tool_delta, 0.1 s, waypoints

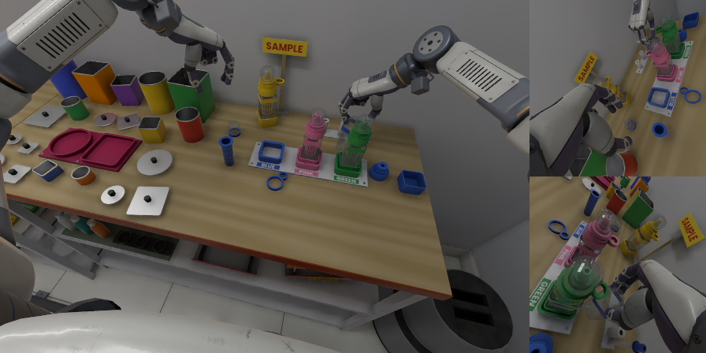R 248 415 523, 0 100 0, -92 0 40, 31, tips 15 22 124, 24 69 125, 6 68 125, -10 41 62, -21 39 57. L -117 288 496, 0 100 1, -80 0 -60, 52, tips 15 -13 124, 24 -80 125, 7 -80 125, -10 -40 66, -21 -39 59. Base. Camera 531, 0 79 62, 100 0 0

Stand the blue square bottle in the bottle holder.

R500499479500500502486t503528492i498485496m500486495r500500497l500500498 L500500500t500500500i500499500m500500500r500500500l499500499 B500500500
